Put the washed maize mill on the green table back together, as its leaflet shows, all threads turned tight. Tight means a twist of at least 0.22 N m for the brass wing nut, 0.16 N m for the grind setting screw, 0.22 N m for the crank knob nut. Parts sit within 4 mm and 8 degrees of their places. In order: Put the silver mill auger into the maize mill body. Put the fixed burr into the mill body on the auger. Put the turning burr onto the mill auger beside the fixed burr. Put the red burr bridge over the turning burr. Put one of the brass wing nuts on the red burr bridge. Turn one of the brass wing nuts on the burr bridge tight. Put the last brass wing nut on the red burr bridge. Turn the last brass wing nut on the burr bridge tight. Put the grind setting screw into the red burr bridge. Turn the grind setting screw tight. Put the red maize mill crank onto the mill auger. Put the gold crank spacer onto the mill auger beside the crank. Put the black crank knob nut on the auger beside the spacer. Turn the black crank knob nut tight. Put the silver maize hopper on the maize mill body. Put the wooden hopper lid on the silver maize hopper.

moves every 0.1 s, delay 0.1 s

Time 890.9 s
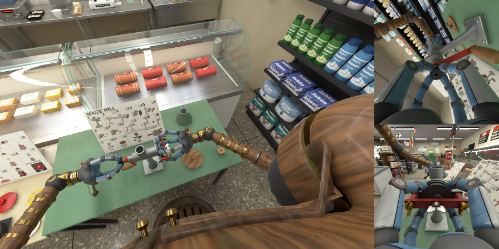C555 R458676336406500466476571566075t500454678i547500679m500548678r452500678e605654297 L406677316593500536503600491028t500522678i523499678m500474678r474500678e356638195

L502500501552500519500t499483490e531528503
L502499501551500518500t499483490m500528483
L502499501550500518500t499483490
L502499501550500518500t499483491e527521508
Rt500505499i492501498m500492498 L502499501549500517500t499483491i476502486
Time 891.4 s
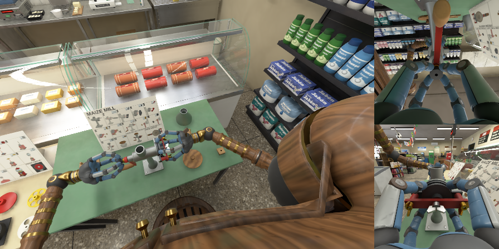C555 R458676336406500466476571566075t500454678i547500679m500548678r452500678e605654297 L406677317594498535473559576029t500522678i523499678m500474678r474500678e371652196

L503498501549500517500t499483491e525518511
L503498500548500517500t499483490
Rt500506498i491501497m500490497r508500498 L502498500547500517500t499483490e511508508
L503498500546500516500t499483490e504504506
Rt500507498i490501497m500489497r509500498 L503498500546500516500t499483491e503503505
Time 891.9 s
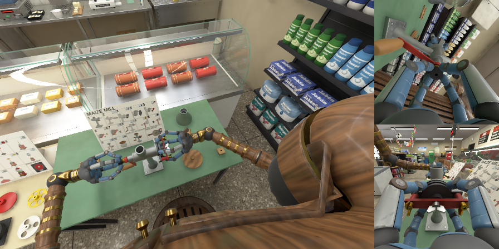C555 R458676336406500466476571566075t500454679i547500678m500548678r452500678e605654297 L406677317594499533468466588028t500522678i523500678m500474678r474500678e382660201

Rt500508498i489501497m500488497r511500498 L503498500545500516500t499483491e502502504
Ri487501496m500486496r512500497 L503498500545501516500t499483491e501501503
Rt500509497i486501496m500485496r513500496 L503498499545501516500t499483491e500500502
Rt500510496i485501495m500484495r514500495 L503498499545500516500t499483491r528495483e498499500
Rt500511496i484501495m500483495r515501495 L503498499545500516500t499483491e497498499
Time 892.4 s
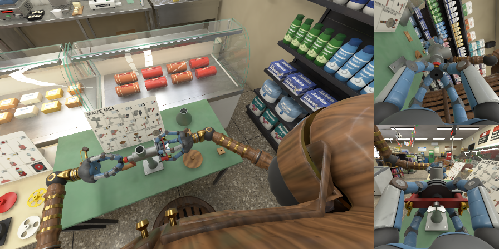C555 R458677336406500466476571566074t500454679i546500678m500548678r453500678e605654297 L406676317595500532490405529029t500522678i523500678m500474678r474500678e383661201

Rt500512496i483501494m500482494r516501494 L503499499544501515500t499483491e495498499
Rt500512496i482501494m500481494r517500494 L503499499543501515500t499483491i476503487e494497498
Rt500513496i481501493m499480493r518500494 L503499499543500515500t498483491e493495497
Rt500514496i480501493m499478493r520500494 L503499499544500515500t498483491e493495496
Rt500515495i478501492m499477492r521500493 L502499498535500513500t498483490i476502487e492495497
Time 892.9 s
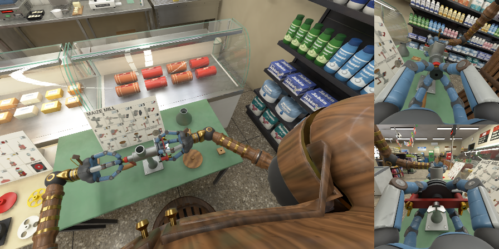C555 R458676336406500466476571566073t500455678i546500678m500548678r453500678e605654297 L406676317595501532519416449029t500522678i523500678m500474678r474499678e381659199

L499499498517500507500t498483490e489493498
Rt500516494i476501492m500475491r523500492 L497499498505500502500t498483490
Rt500517494i475501491m500474490r524500491 Lt498483490r529496482
Rt500518493i474501490m500473489r525500490 L498499498500500500500t498483490e495497501
Rt500519493m500472489r527500490 Lt498483490
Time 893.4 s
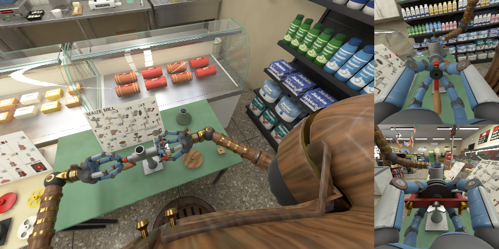C555 R458676335406500466476571566072t500455678i545500678m500547678r453500678e604654297 L406676316594502533527440425029t500522678i523500678m500474678r474499678e377657198

Ri473501489m500471488r528500489 Lt498483490
Lt499484491i477502487m499527484r527497483
L499499499t499492496i489501494m500514493r514498493
L500499499t500501500i499500500m500501500r501500500e493496500
L501499499i501500500m500499500r499500500e491495499
Lt500501500i501500500m500499500r499500500
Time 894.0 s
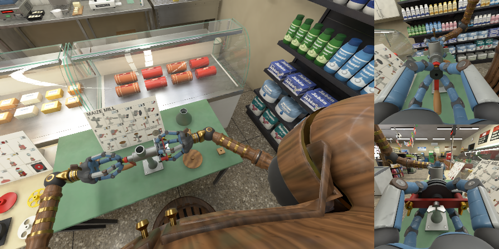C555 R458677336406500466476571566072t500455678i545500678m500547678r454500678e604654297 L406676316594502533527440425032t500524678i524500679m500472678r473500678e376655197

L501500499491500496500t500502499i502500499m500499499r499500499e488492500
L500501500476499490500t500503499i503500499m500498499r498500499
L499502499466499487500t500502500
L499502499459499485500
L500500499453499483500t500502501i503500501m500500501r500500501
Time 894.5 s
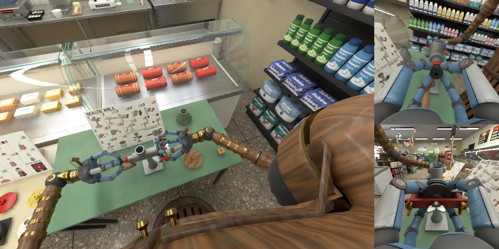C555 R458676336406500466476571566072t500455678i545500678m500547678r454500678e604654297 L406677317594500533516412455037t500527678i527500678m500470677r470500677e368650197

L501499499450499482500t500503501
L500499498449500482500r500500501
L500500498449500482500
L500500499449500482500
L501499499450500482500
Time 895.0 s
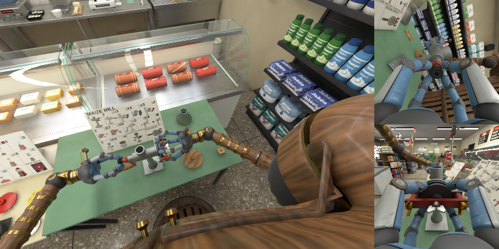C555 R458676336406500466476571566072t500455678i545500678m500547678r454500678e605654297 L406677316594500533483414549040t500530679i530500679m500470678r470500679e353637198

L500499499450499483500
L500499499453499484500
L500499499458500485500e483479513
L501499499460500486500
L501499499456500484500
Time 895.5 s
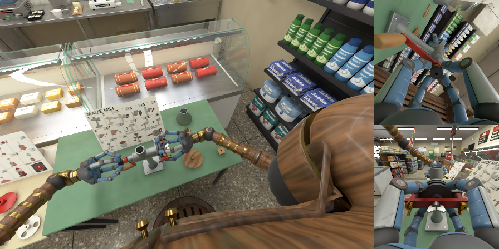C555 R458677336406500466476571566072t500455678i545500678m500547678r454500678e605654296 L406677317594500534466493594040t500530679i530500679m500470678r470500679e340622204

L501500499451500483500
L500500499449500482500
L500499499450500482500
L501499499450500482500
L501499499449500482500e486469535
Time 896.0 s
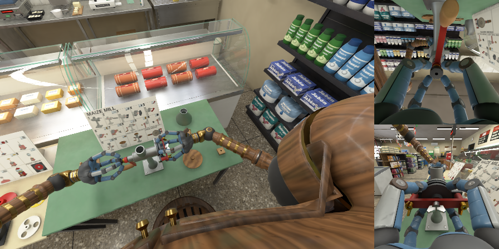C555 R458677336406500466476571566072t500455678i545500678m500547678r454500678e605654296 L406677317594500534480581556040t500530679i530500679m500470678r470500679e330607216

L501499499450501482500
L500499499451501483500
Rt499520492i473500490m499471489r527501489 L501499499453500484500
L501499499455500484500e498488521
L501500499456500484500e500498508
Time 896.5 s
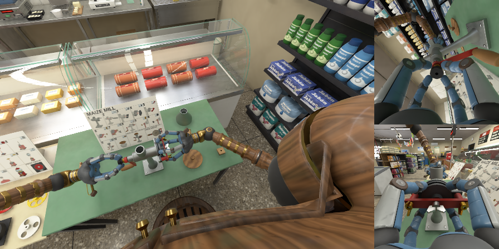C555 R458676335406500466476571566072t500455678i545500678m500547678r453500678e605654296 L406677316594500534512593465040t500530679i530500679m500470678r470500679e325591234

L500500499457500485500e501502502
L500499499457500485500e501502501
L500499500456500484500e501503502
L501499500456500484500e500501502
L501499499456500484500e500501501
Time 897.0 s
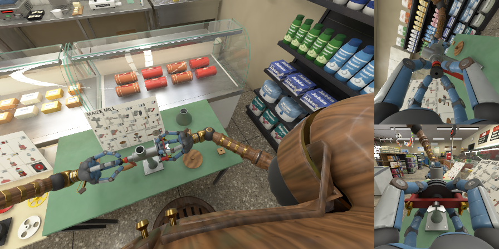C555 R458677335406500466476571566072t500455678i545500678m500547678r454500678e605654296 L406677316594500534533528410040t500530679i530500679m500470678r470500679e325591236

L501499499456500484500t500497500i498500500m500502500r502500500e500501500
L500500499456500484500t500495500i495500500m500504500r505500500e501503501
L500500499457500485500t500495500e501503501
L501499499470500489500t500495500i495500500m500504500r505500500e500500501
L501499499488500496500t500500499i499500500m500504500r505500500
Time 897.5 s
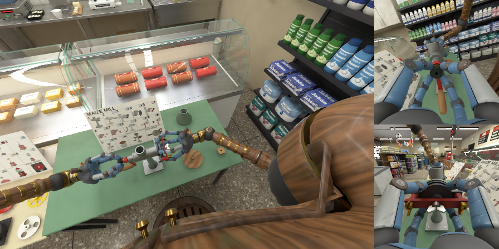C555 R458677335406500466476571566072t500455678i545500678m500547678r454500678e605654296 L406677316594500534528444422033t500526679i526500679m500473679r474500679e325591236

Lt500498499i497500499m500501499r502501499
L501499500500500500500t500492496i489500494m500509495r510501494
Lt500486494i481500490m500517491r518501490
Lt500484492i478500488m500521489r522500488
L500500499501500500500
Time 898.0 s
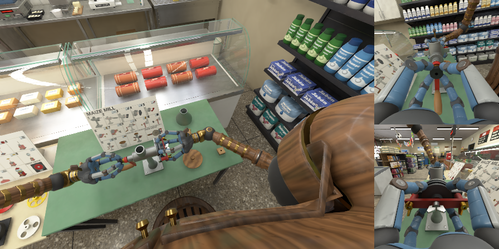C555 R458676335406500466476571566072t500455678i545500678m500547678r454500678e605654296 L406676316594500534527440425028t500524678i524500678m500475678r476500678e324590236

L500500499516500506500
L500499499538500514500
L501499499549500518500m501519490e507528465
L501500499552500518500
L500500499553500518500
